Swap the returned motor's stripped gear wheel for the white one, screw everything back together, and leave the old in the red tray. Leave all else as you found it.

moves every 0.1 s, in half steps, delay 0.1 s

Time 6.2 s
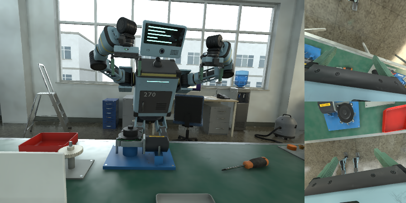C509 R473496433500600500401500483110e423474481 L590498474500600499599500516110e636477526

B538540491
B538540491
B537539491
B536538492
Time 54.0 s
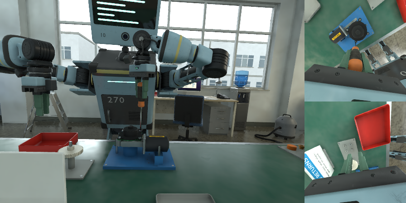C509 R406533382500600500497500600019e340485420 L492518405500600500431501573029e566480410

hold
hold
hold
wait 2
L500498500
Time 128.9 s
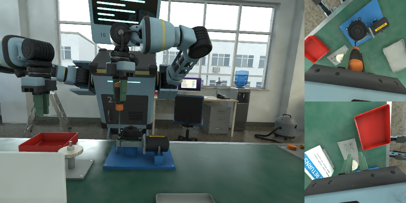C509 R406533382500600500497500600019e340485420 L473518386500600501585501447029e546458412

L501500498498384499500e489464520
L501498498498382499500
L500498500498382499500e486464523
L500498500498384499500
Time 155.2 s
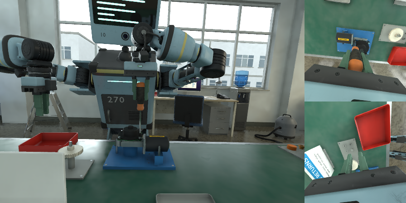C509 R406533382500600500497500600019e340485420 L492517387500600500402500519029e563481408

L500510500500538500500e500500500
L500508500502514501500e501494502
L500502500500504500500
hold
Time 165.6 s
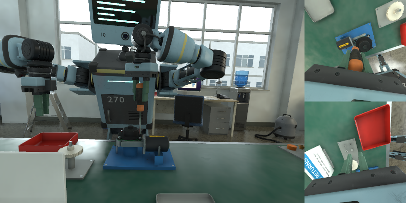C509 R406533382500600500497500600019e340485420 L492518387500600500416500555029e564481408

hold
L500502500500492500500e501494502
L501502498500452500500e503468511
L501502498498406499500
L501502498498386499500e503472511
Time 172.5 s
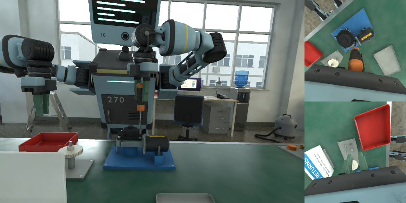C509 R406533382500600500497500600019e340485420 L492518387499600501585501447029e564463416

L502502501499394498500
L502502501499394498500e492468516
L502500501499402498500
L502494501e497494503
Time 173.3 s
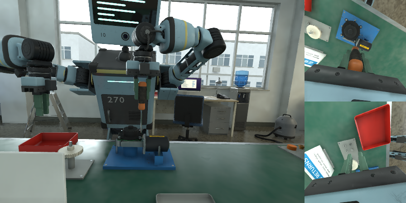C509 R406533382500600500497500600019e340485420 L493517387500600500597500522029e563459418

hold
L498468501500508500500e499506496
L497440503500522500500e497504495
L492446508500554500500e493502494
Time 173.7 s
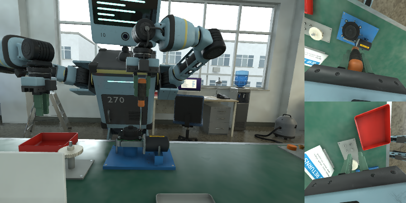C509 R406533382500600500497500600019e340485420 L492512387500600500599500517029e564459418

L486468513500586500500e490508489
L484484514500602500500e489512487
L484492514502606501500e490516485
L484496514502606501500e489510489
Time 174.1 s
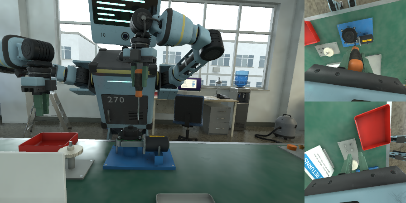C509 R406533382500600500497500600019e340485420 L490506390500600500589500454029e562461416

L484500514500604500500e489510489
L484500514500606500500e490516485
L484500514500606500500e488522482
L484500514500606500500e488524482
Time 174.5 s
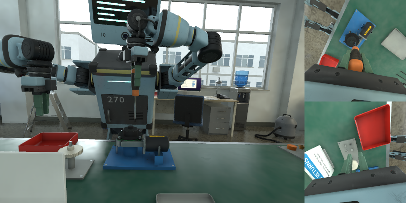C509 R406533382500600500497500600019e340485420 L486505393500600500520500402029e559465412

L484500514502606501500e486524482
L484500514502606501500e487516486
L484500514500606500500e486510490
L484500514500606500500e488492499
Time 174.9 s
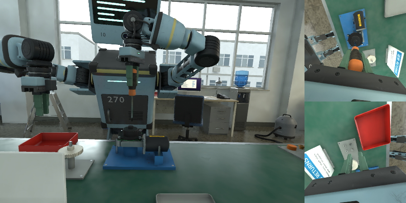C509 R406533382500600500497500600019e340485420 L482505397500600500443500418029e556469409

L484500514502606501500e488496497
L484498514501606502500e490496497
L484500512499606502500e488498497
L484500514499606502500e487502494
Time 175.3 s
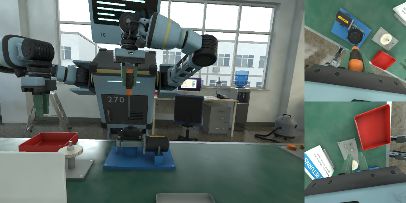C509 R406533382500600500497500600019e340485420 L479505399500600500404500474029e554468409

L484502514500604500500e486498496
L484502514500606500500e485502494
L484502514502606501500e488498497
L486504515502606501500e487502494
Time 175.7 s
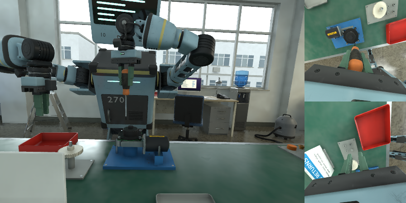C509 R406533382500600500497500600019e340485420 L475506403500600500419500559029e550468407

L486508513500602500500e488512491
L487516511500584500500
L490522508502560501500
L495514505502532501500
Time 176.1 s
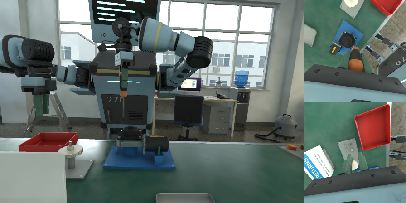C509 R406533382500600500497500600019e340485420 L473508405500600500466500594029e548471405

hold
hold
hold
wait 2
L498514499
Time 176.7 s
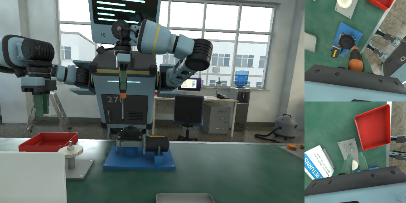C509 R406533382500600500497500600019e340485420 L473510405500600500474500597029e547473404

L498528499
L498532499
L500526500
L500520500
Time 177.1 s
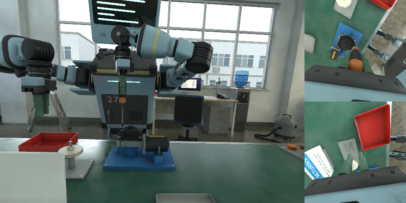C509 R406533382500600500497500600019e340485420 L472515405500600500474500597029e547476403

L500516500
L500512500e504500501
L500510500498494499500
L500504500498452499500
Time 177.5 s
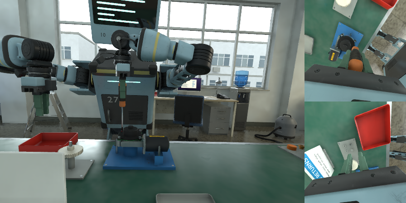C509 R406533382500600500497500600019e340485420 L472518405500600500472500596029e548477403

L499502498500408500500e502480507
L499502496500388500500
L501502498500384500500e507466514
L501502498498384499500
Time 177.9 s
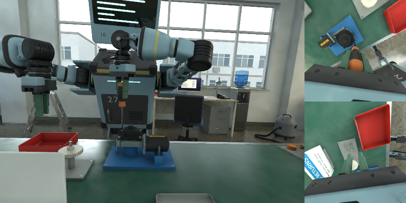C509 R406533382500600500497500600019e340485420 L472518405500600501419500559029e548474404

L501502498498384499500
L501502496498384499500e500468515
L501502496498384499500
L501500496496384499500e501462519
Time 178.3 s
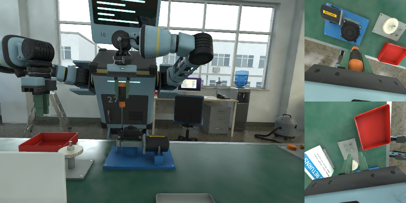C509 R406533382500600500497500600019e340485420 L472519405500600501403500476029e549467407

L503500497496384499500
L503500497496384499500e498460522
L502500499496384499500
L502500499497384497500e493456525
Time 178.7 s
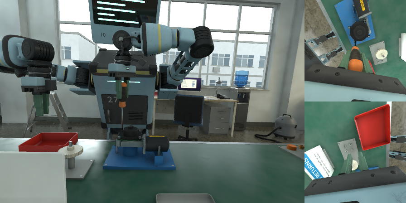C509 R406533382500600500497500600019e340485420 L473519405499600501466501406029e550458412

L502500499497384497500
L502500499497382497500e490454530
L502500499496384499500
L502500501498384499500e485456533
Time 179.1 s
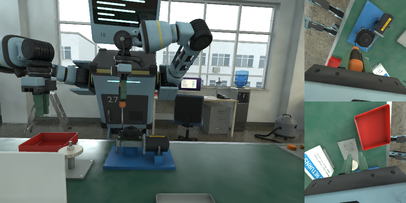C509 R406533382500600500497500600019e340485420 L473519405499600501541501409029e548451417

L502500501499384498500
L500500500499384498500e476454537
L500500500499384498500
L500500500498384499500
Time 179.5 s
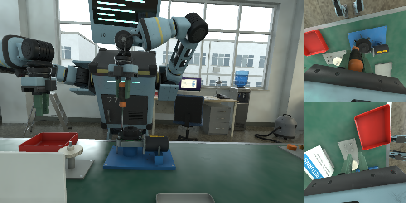C509 R406533382500600500497500600019e340485420 L473519406499600501596501473029e545442424

L499500502498384499500
L498500501498384499500
L498498499500398500500e504510491
L500494500500468500500e524538465
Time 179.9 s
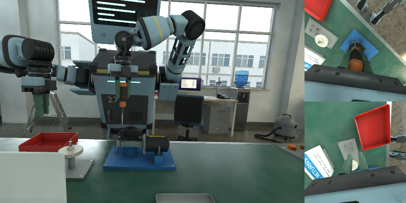C509 R406533382500600500497500600019e340485420 L473519406500600500578500562029e543439427

L502488501500544500500
L502492499500590500500
L502496499500610500500
L501500498501616498500
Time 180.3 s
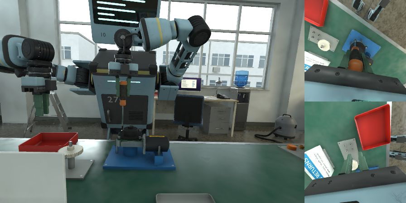C509 R406533382500600500497500600019e340485420 L473517406500600500597500523029e547446420

L501500498501618498500e508542471
L501500498502618501500
L500500500502618501500e504538476
L501502498500616500500
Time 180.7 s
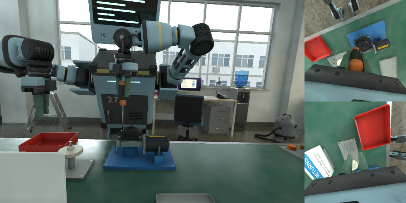C509 R406533382500600500497500600019e340485420 L473517405500600500572500431029e550458412

L499502498500616500500e499534481
L498502499501618498500
L498500499501618498500e494532482
L498500499500618500500
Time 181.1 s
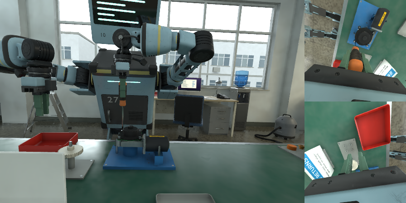C509 R406533382500600500497500600019e340485420 L473517405500600500503500400029e550464409

L498500499500618500500e496532484
L498500501502618501500
L498500501502616501500e495532486
L498502499500616500500
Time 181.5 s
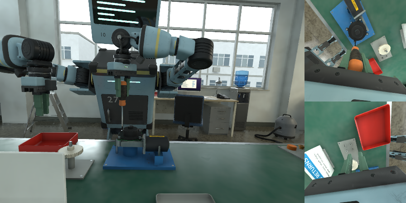C509 R406533382500600500497500600019e340485420 L472517405500600500418500443029e549474405

L498500501500618500500e494524490
L499500502500618500500
L499500502500618500500
L499502504502618501500e490532489
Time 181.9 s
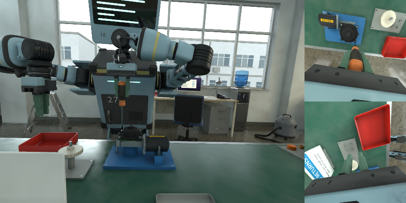C509 R406533382500600500497500600019e340485420 L472517405500600499401500517029e548478403

L499502502502610501500
L499506502500578500500e501508498
L500510500500538500500
L500506500500514500500
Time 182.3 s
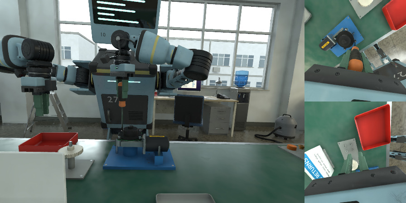C509 R406534382500600500496500600019e340485420 L472518405500600500434500575029e546483401

hold
hold
L501502498500450500500e513458514
L501502498500402500500e511440520
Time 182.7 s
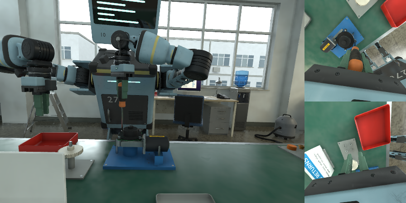C509 R406533382500600500497500600019e340485420 L472518405500600500427500568029e547480402

L501500496498384499500
L501500498498384499500e503470511
L501500496498382499500e507466514
L501500496498386499500
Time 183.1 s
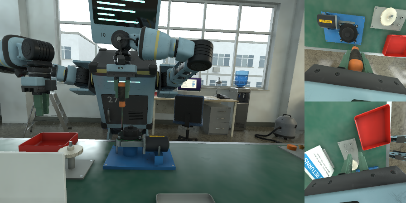C509 R406533382500600500497500600019e340485420 L472518405500600501400500498029e549474405

L503500497498392499500
L502502499496396499500
L502500499496394499500
L502500499497390497500
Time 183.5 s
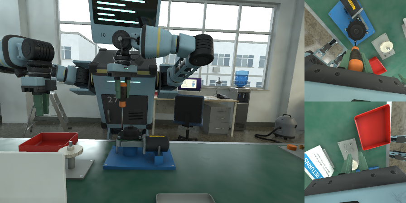C509 R406533382500600500497500600019e340485420 L472518405499600501433500426029e550468407

L502500499499386498500e500466516
L502500499499384498500
L502500499499384498500e496460522
L502500501497386497500
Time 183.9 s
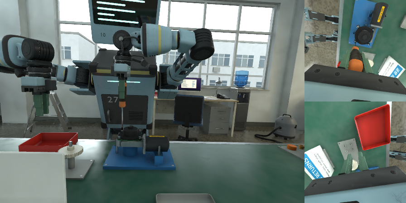C509 R406533382500600500497500600019e340485420 L473519405499600501523501403029e550460411

L502500501497384497500e493456525
L502500501499386498500
L502500501498384499500e489458526
L501500502499386498500
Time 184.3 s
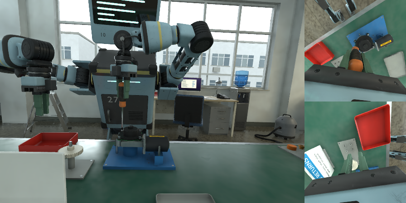C509 R406533382500600500497500600019e340485420 L473519405499600501584501445029e549454415

L499500502499386498500e484456531
L499500502498386499500
L500500500498386499500e478456536
L498500499500388500500
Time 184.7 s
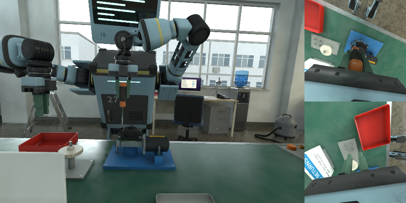C509 R406533382500600500497500600019e340485420 L473519406499600500596501528029e546445421

L498494499500444500500e497496503
L499488502499524498500e522542464
L502490499500582500500e526558455
L503496497502606501500e520550464
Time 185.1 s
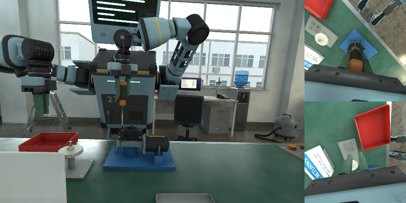C509 R406533382500600500497500600019e340485420 L473517406500600499590500544029e546444422

L502498499500614500500
L501498498500616500500e509540473
L501502498501618498500
L501502498501618498500e502538476
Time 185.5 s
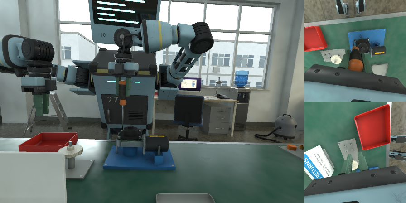C509 R406533382500600500497500600019e340485420 L473517405500600500592500461029e550455415

L501500498500618500500
L499500498500618500500e501534482
L498502499501618498500
L498500499501616498500e496532482
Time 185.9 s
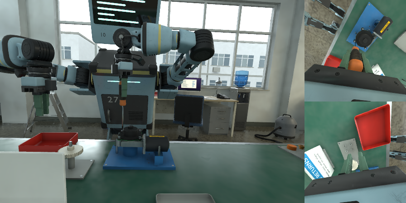C509 R406533382500600500497500600019e340485420 L473517405500600499528500404029e550463410

L498500499502618501500
L498500499502618501500e496534484
L498502499500618500500
L498500499500616500500e493528488
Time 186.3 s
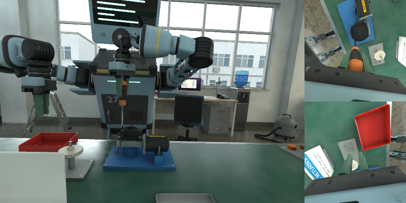C509 R406533382500600500497500600019e340485420 L472517405500600500434500425029e549473405

L498500501500618500500
L498500501500618500500e492526490
L499502502500618500500
L499500502502618499500
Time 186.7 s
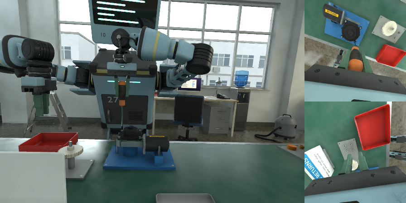C509 R406533382500600500497500600019e340485420 L472517405500600499400500503029e547479403

L499500504502618499500e490524491
L499502502502616501500
L499504502499588502500e499518496
L499510502500548500500e500502500
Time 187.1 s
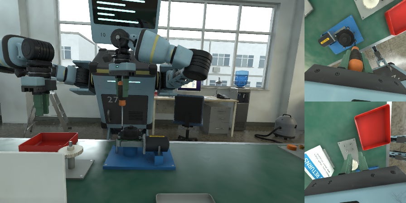C509 R406533382500600500497500600019e340485420 L472517405500600500429500570029e546483401

L500508500500518500500e506496502
Le502500501
hold
hold
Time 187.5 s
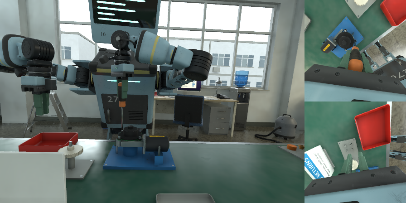C509 R406534382500600500497500600019e340485420 L472518405500600500439500579029e546484401

L501502498500452500500e511458513
L501500498500404500500
L501500496498384499500e510458515
L501500498498384499500
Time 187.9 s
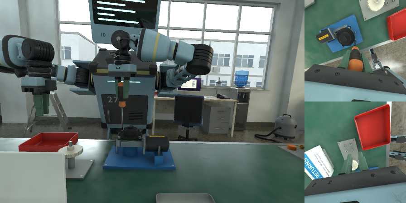C509 R406533382500600500496500600019e340485420 L472518405500600500410500544029e548478403

L501500496498384499500
L501500496498384499500e505466514
L503500497498390499500
L502500499496396499500
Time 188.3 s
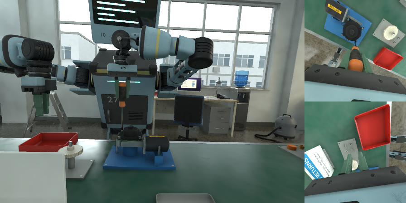C509 R406533382500600500497500600019e340485420 L472518405499600501408500460029e549471406

L502500499497394497500
L502500499497390497500
L502500499499386498500
L502500499497384497500e499464518
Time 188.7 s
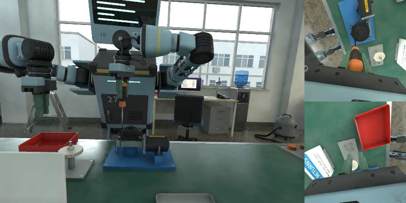C509 R406533382500600500497500600019e340485420 L472518405499600501466500406029e550466408

L502500499497384497500
L502500501497384497500e496458522
L502500501499384498500
L502500501499384498500e493456527
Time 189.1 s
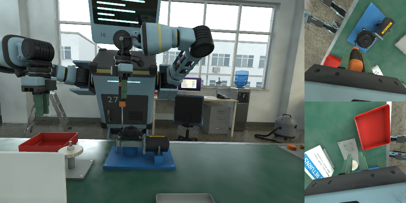C509 R406533382500600500497500600019e340485420 L473518405499600501551501414029e550459412

L502500501499384498500
L501500502499384498500e488456528
L499500502499384498500
L499498502498384499500e481456532
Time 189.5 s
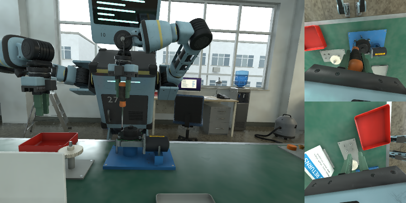C509 R406533382500600500497500600019e340485420 L473519406499600500599501484029e548450417

L499498502500384500500
L498498501500388500500e476458535
L498494501500444500500e495492505
L500486500500524500500
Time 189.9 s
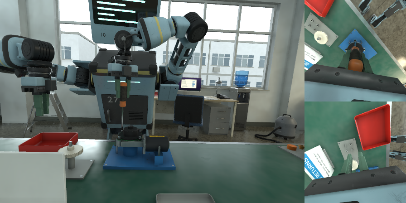C509 R406533382500600500496500600019e340485420 L472518406500600500580500560029e545442424

L503490497500580500500
L503496497500606500500e516540471
L502500499501616498500
L500500500501618498500e510540472
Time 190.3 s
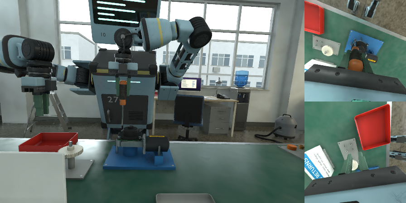C509 R406534382500600500496500600019e340485420 L473517406500600500600500503029e548448419

L501500498500618500500
L501500498500616500500e506538477
L501502498501618498500
L501500498501618498500e501534480
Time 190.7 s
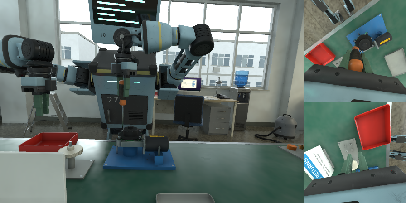C509 R406533382500600500497500600019e340485420 L473517405500600500556500417029e550459412

L499500498502616501500
L498500499502618501500e499534481
L498502499500618500500
L498500499500616500500e496532484
